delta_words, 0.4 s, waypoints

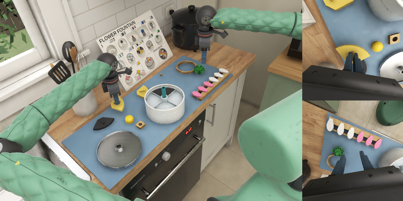R 193 640 994, 0 100 0, -16 0 -99, 43. L -230 723 819, 0 100 1, 28 1 -96, 5. Camera 799, -6 67 74, 100 10 0

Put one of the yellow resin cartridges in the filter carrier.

R right 1 tipaway 0 L right 116 up 94 near 6 cw 6 close 5
